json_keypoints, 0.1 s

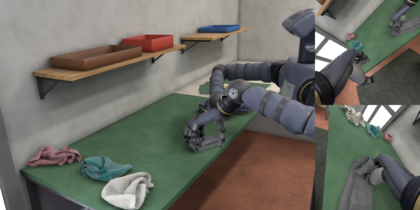R 503 -44 27, 11 5 -99, 91 41 12, 8, tips 16 40 122, 21 63 125, 4 63 125, -13 60 122, -27 61 109. L 459 289 193, 0 0 -100, -82 58 0, 52, tips 15 -13 124, 21 -80 125, 4 -80 125, -13 -81 122, -27 -83 109. Base. Camera 548 1229 647, 9 -94 -32, -100 -7 -5
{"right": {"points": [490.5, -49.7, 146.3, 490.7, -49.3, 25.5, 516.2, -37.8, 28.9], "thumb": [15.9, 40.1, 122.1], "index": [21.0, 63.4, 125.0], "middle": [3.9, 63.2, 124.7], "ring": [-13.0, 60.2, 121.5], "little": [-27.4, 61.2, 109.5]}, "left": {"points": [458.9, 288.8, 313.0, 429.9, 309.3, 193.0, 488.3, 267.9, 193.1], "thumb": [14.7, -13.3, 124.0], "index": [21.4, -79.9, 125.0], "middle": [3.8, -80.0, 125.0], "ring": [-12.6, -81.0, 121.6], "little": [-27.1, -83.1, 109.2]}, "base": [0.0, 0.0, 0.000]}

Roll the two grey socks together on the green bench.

{"right": {"points": [493.8, -50.4, 149.9, 504.2, -45.5, 30.0, 522.2, -37.6, 33.5], "thumb": [15.5, 41.1, 122.1], "index": [20.9, 58.9, 124.0], "middle": [4.1, 60.8, 124.6], "ring": [-12.9, 59.6, 121.2], "little": [-27.3, 61.0, 109.5]}, "left": {"points": [458.9, 288.6, 313.1, 429.8, 309.1, 193.0, 488.4, 267.6, 193.2], "thumb": [14.8, -13.5, 124.0], "index": [21.3, -79.6, 125.0], "middle": [3.9, -79.2, 125.0], "ring": [-12.6, -81.1, 121.6], "little": [-27.0, -83.1, 109.2]}, "base": [0.1, 0.0, 0.000]}
